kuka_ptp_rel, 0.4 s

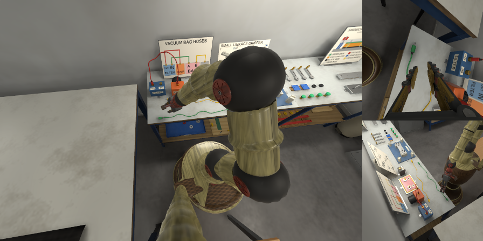R joints -10 -13 49 115 76 12 14, 487 137 114, 39 27 -88, 88 16 44, 30. Torso joints 257. Camera 33 175 867, 41 -12 -91, -28 -96 0

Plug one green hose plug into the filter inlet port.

PTP_REL {A1 2.35, A2 5.12, A3 -0.54, A4 -0.83, A5 3.36, A6 9.36, A7 6.01}
